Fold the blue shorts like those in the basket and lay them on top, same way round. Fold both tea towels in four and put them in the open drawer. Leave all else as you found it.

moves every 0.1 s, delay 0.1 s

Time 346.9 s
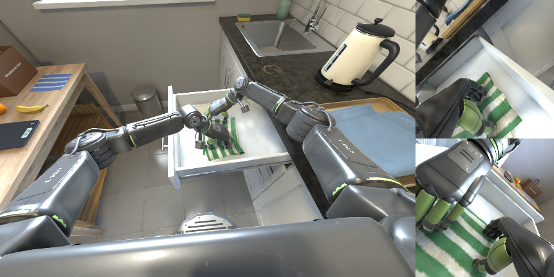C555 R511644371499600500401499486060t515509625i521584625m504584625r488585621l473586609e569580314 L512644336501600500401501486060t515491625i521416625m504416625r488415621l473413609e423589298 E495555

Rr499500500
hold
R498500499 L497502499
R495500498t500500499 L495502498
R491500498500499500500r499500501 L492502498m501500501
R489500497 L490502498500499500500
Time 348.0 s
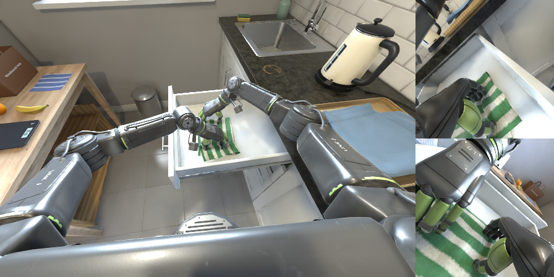C555 R503644370499600500401499484060t515509624i521584625m504584626r487585622l473586609e564580315 L506644335501600501401501484060t515491624i521415625m504415626r488415621l473413609e417589296 E495555

R490499497500499499500r500500499 L491501498
R493500498t500501500i500501500m500502500r501500499 L493501498
R496500498 Li499502500
R499500499500500500500
R501500499 Li500502499m500500499
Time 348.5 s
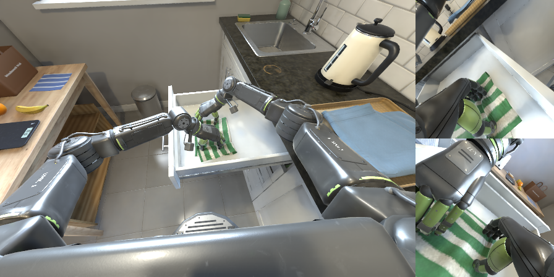C555 R500644369499600500401499483060t515509625i521584625m504584625r488585621l473586609e561580315 L504644335502600500401502483060t515491624i520415626m504416626r488415621l473413609e415589295 E495555

hold
R499500499 L497501499
R495500498 L495501498500499501500
R492499497t501501499 L492501498
R490500497500499500500 L490501497m499499501e493497498
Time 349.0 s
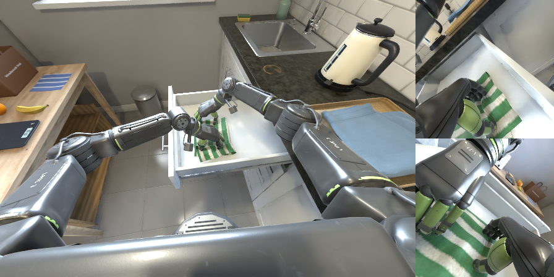C555 R498644369499600500401499483060t515509625i521585625m504584625r488585621l473586609e561580315 L502644335501600500402501482060t515491624i521416625m504416625r488415621l473413609e414589294 E495555

R488500497i499500501 L489501497e491496498
R487500497 L488501497
R488500497 L488501497500499500500
R489500497t500500501i500501500 L489501497
R490500497500499500500 L490501498m501500500
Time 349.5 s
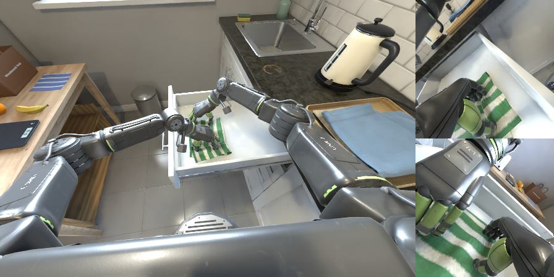C555 R492644368499600500402499482059t515510624i521584626m504585625r488585621l473586609e556580315 L497644334501600501402502481060t515491624i521416625m503416625r488415621l473413609e409588293 E495555

R491500497i500501499m499501500 L491501498
R493500497 L494501498
hold
Ri500502500 Li501501501
hold
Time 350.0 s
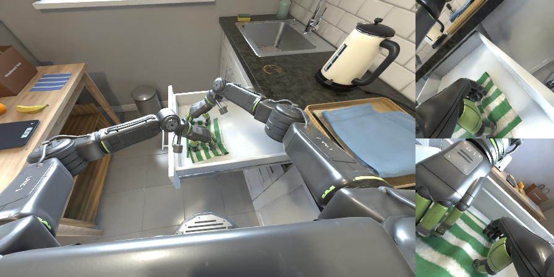C555 R489644367499600500402499481060t515509624i521584625m503585625r488585621l473586609e553580315 L494644333501600501402502481060t515491624i521416626m504416625r488415621l473413609e406587291 E495555

Rm500501501 Lm500499500
Rm501501501 Li500501500
R500495499t500504500i500498500m501499500r500494500l500495500 L499496498t500496500m500501500r500505500l500506500
R500485499t501512499i500493500m500497499 L499487498t501487500i499505500m500503500
R500477499t501520498i500489500m500494499l500496500 L500478499t501480498i499509499m500506499
R501474499t500498500i501500500m500498500r500502500l500502500 L500475499t501482497i500510499m500507499r500504500l500503500
R501473498e507485504 L501474498500499500500t499509500i500497499m500499500r500498500l500497500
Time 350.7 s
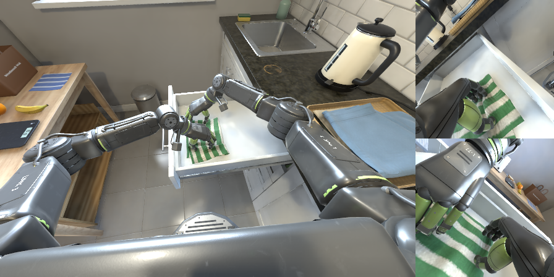C556 R489639367499600500402499481044t516521624i521578625m504581625r488579621l473581609e556578316 L494639333501600501402501481044t516479624i521421626m504419625r488420621l473419609e406585291 E495555

R501473499500501500500i500505500 L500474499m500497501l500496500
R500482499m500501500 L500482499
Li500498500
Li500500501
R501498499 L500498499
